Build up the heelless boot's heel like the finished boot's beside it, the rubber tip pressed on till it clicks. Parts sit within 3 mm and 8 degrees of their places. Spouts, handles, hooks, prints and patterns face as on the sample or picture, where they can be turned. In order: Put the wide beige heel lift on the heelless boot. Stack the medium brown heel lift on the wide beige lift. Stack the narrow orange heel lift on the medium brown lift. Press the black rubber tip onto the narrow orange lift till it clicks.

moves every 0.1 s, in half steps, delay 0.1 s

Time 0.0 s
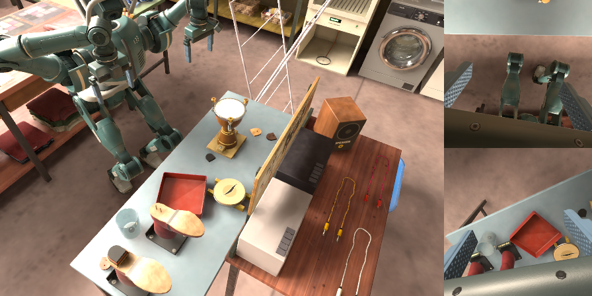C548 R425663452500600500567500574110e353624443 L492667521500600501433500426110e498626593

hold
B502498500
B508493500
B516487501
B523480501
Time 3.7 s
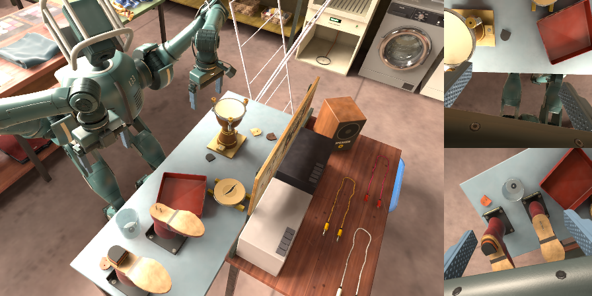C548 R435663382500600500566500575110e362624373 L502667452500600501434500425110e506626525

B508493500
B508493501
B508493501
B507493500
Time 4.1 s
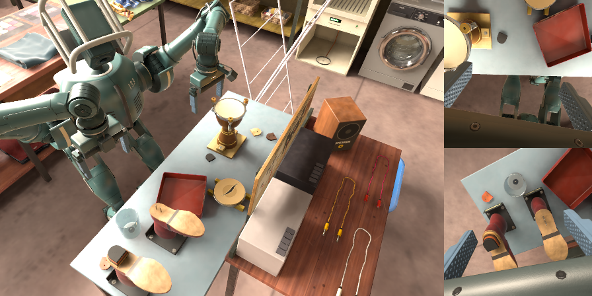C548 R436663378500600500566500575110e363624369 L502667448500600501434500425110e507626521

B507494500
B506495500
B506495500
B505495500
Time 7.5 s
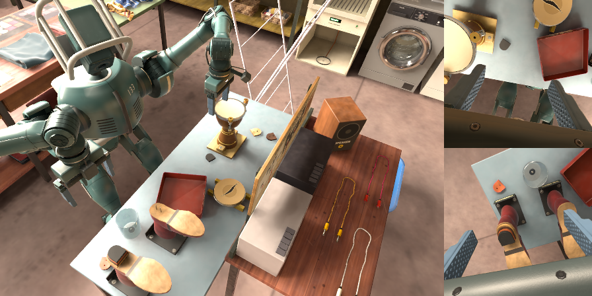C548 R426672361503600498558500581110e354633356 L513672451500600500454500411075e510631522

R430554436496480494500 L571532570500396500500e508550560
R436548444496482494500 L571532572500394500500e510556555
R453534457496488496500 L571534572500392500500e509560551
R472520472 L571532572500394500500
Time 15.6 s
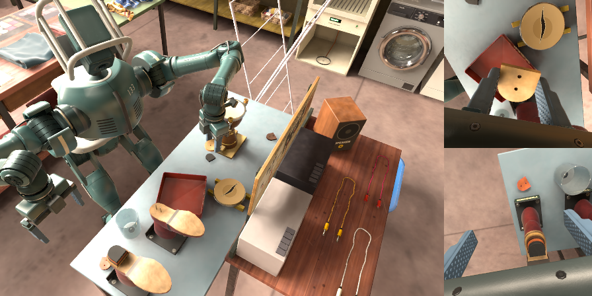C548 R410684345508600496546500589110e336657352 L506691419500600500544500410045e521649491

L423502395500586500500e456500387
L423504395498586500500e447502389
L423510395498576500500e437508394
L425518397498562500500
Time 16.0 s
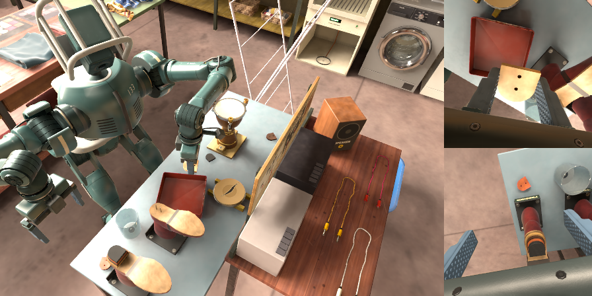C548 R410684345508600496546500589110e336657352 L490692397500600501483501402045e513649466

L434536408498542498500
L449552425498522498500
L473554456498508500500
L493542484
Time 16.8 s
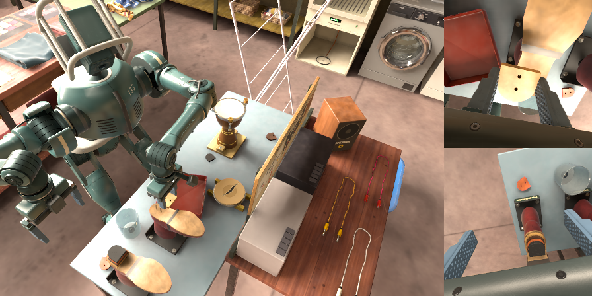C548 R410684345508600496546500589110e336657352 L475705375500600500451500413045e498657446

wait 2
L492500497
L482500493
L465500490
L459502489
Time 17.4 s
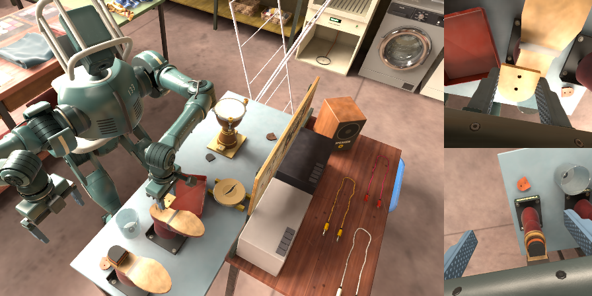C548 R410684345508600496546500589110e336657352 L473705374500600500451500413045e497657445

L467504490
L484506495
L496508498
L498508500
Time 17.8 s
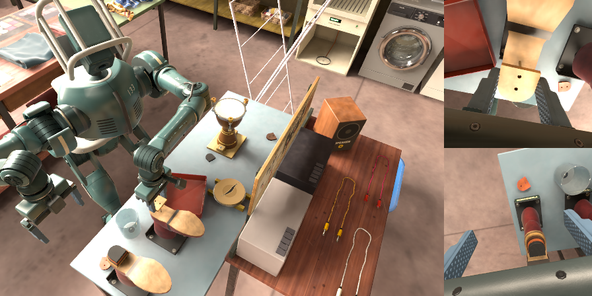C548 R410684345508600496546500589110e336657352 L467705373500600500451500413045e494657442

hold
L500502500
hold
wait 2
L500504500
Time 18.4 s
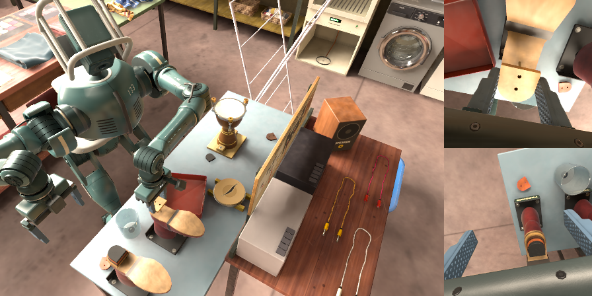C548 R410684345508600496546500589110e336657352 L467706373500600500451500413045e494658442

L500508500
L500512500
L500512500
L500512500
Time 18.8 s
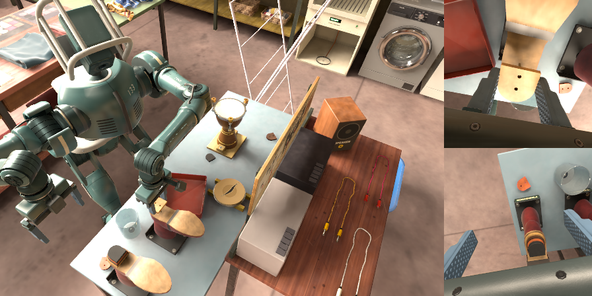C548 R410684345508600496546500589110e336657352 L467708373500600500451500413045e494658442

L500510500
L500510500
L500512500
L500512500
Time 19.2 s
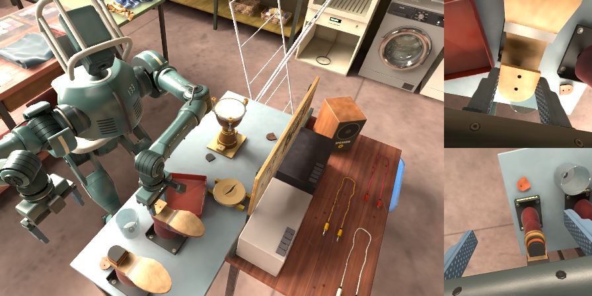C548 R410684345508600496546500589110e336657352 L467711372500600500451500413045e494659442

L500512500
L500512500
L500512500
L500512500
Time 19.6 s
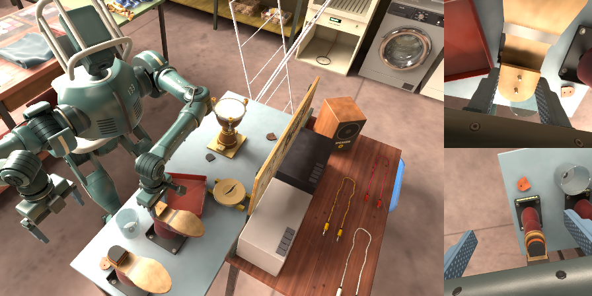C548 R410684345508600496546500589110e336657352 L467713372500600500451500413045e495661442

L500510500
L500510500
L500512502
L500512502
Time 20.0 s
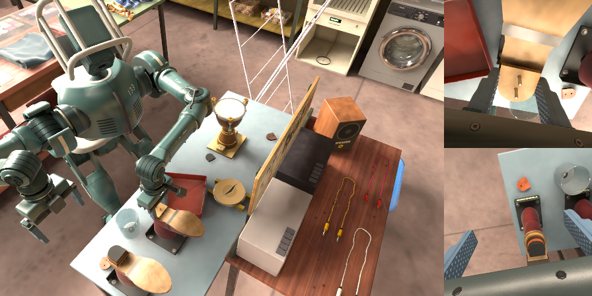C548 R410684345508600496546500589110e336657352 L467715372500600500451500413045e495662441

L500516500
L500500500
hold
hold
hold
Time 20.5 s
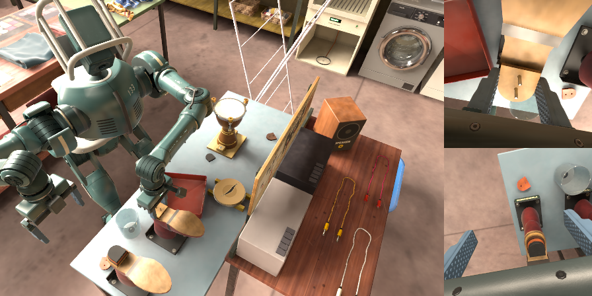C548 R410684345508600496546500589110e336657352 L467715372500600500451500413045e495662441

hold
hold
L500500500500500500514
L500496502500500500515
L500480502
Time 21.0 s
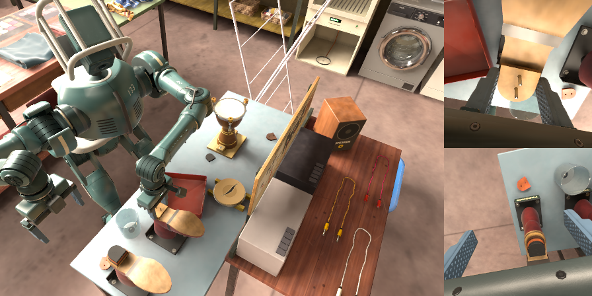C548 R410684345508600496546500589110e336657352 L467715372500600500451500413052e495662441

L506460506
L532452534500498500500
L563456568500496500500
L582470591500490500500
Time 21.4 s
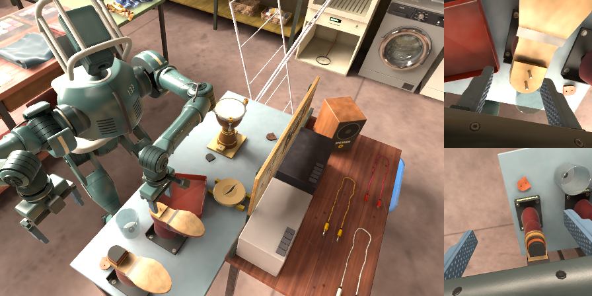C548 R410684345508600496546500589110e336657352 L471708377500600500452500413060e497659444

L587486597500486500500
L589500598502482500500
L591506600502480500500
L591510602502480500500e555506613
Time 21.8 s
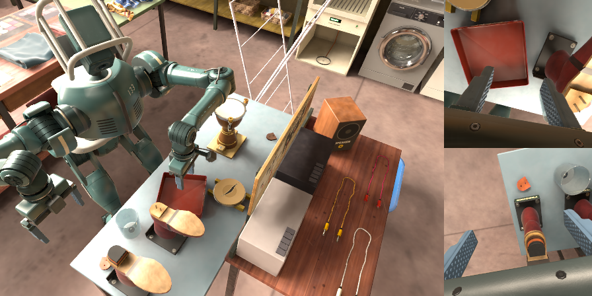C548 R410684345508600496546500589110e336657352 L489705398500600499461499408060e514657464

L591510600502480500500e544506613
L591508598502480500500e534508614
L591508598502480500500
L591508600500480500500
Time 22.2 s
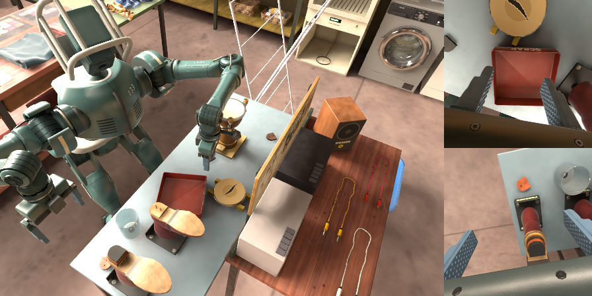C548 R410684345508600496546500589110e336657352 L508707419500600500475500403060e524658488

L591510600500480500500
L591510598502480500500
L591508598502480500500
L591508598500480500500e486514589
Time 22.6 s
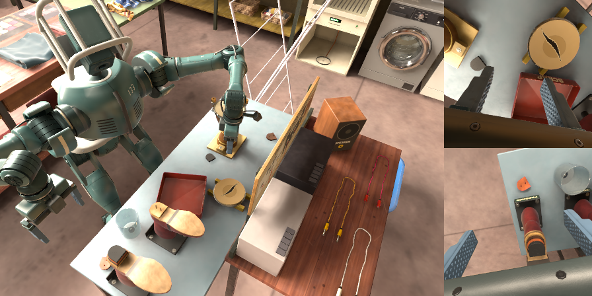C548 R410684345508600496546500589110e336657352 L526709440500600500489500401060e526663512

L589508598500480500500
L589508598502480498500
L591510598502480498500
L591510598500480500500
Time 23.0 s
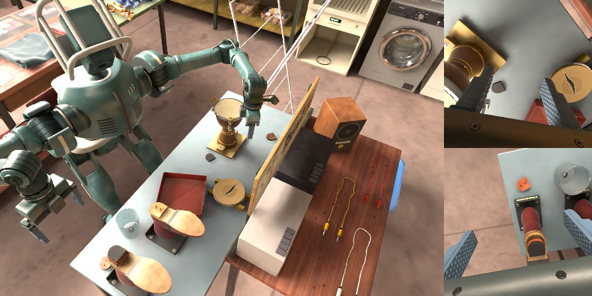C548 R410684345508600496546500589110e336657352 L545711461500600500504500400060e522667530

L589514598500480500500
L588526596502480498500
L584540593502480498500
L578562585500480500500
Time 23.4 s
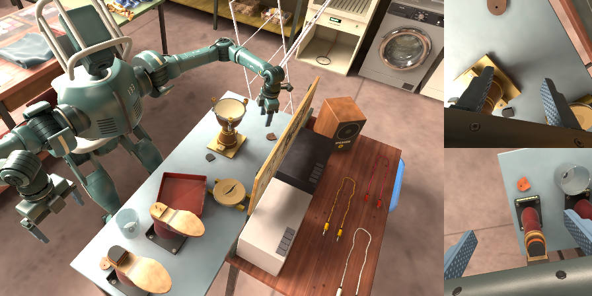C548 R410684345508600496546500589110e336657352 L563715482500600500519500402060e518671540

L567582574500482500500
L552604559502488498500e498516502
L539616542502492498500e502516496
L524620523e507518489
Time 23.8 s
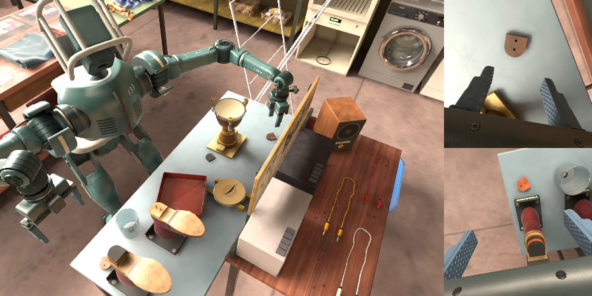C548 R410684345508600496546500589110e336657352 L576734497500600500530500405060e517674542

L513616511
L504588504
L500556500
L500524498
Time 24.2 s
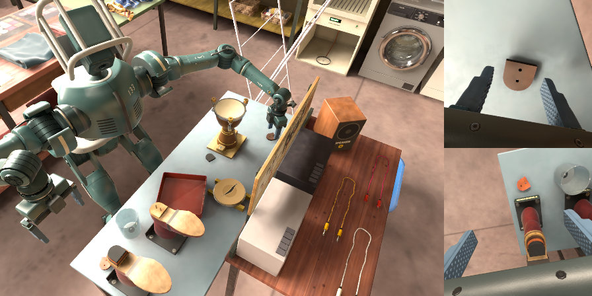C548 R410684345508600496546500589110e336657352 L579755500500600500531501405060e519679539

hold
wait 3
L500500500
L498504498
L498510498498498500500
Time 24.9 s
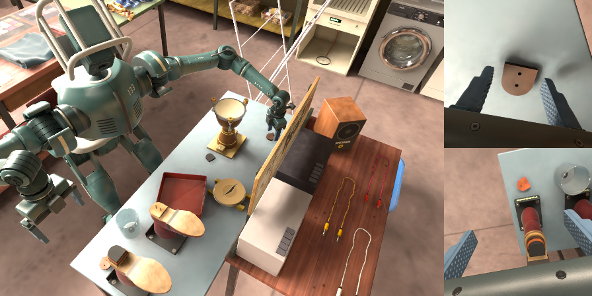C548 R410684345508600496546500589110e336657352 L579756499500600500531500405060e519680539

L498512498
L498512498
L500512498
L500512498
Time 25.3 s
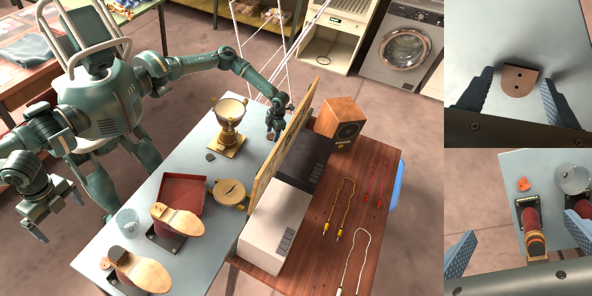C548 R410684345508600496546500589110e336657352 L578759499500600499532499405060e519680538

L500512500
L500500500
hold
hold
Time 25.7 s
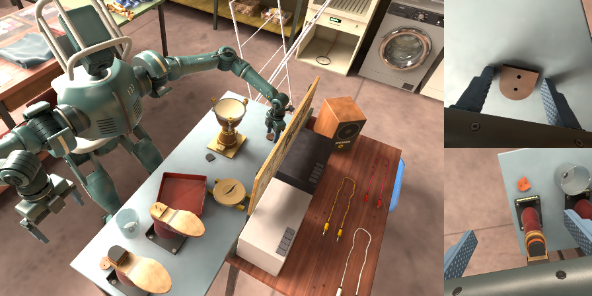C548 R410684345508600496546500589110e336657352 L578760499500600500531500405060e519681538

hold
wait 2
L500500500500500500469
hold
hold
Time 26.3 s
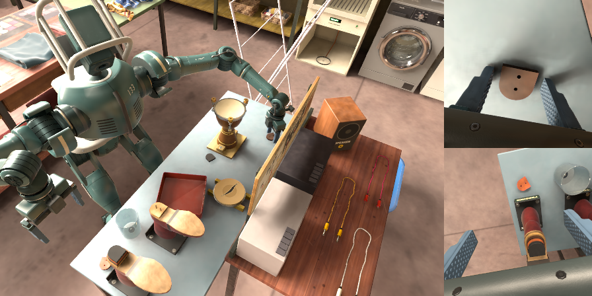C548 R410684345508600496546500589110e336657352 L578760499500600500531500405057e519681538

hold
hold
hold
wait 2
L500478500
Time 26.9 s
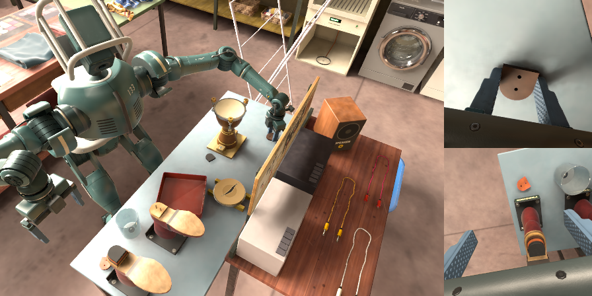C548 R410684345508600496546500589110e336657352 L578760499500600500532500405041e519681538

L498452500
L496414496
L489388489
L480376477500502500500
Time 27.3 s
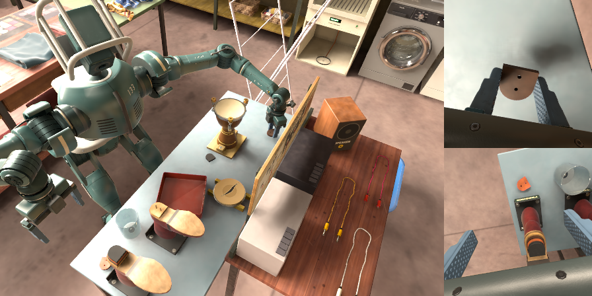C548 R410684345508600496546500589110e336657352 L578750499500600499531499405041e518678540

L466380464500506500500
L450392445500512502500
L437410428500516502500
L424432415500518502500
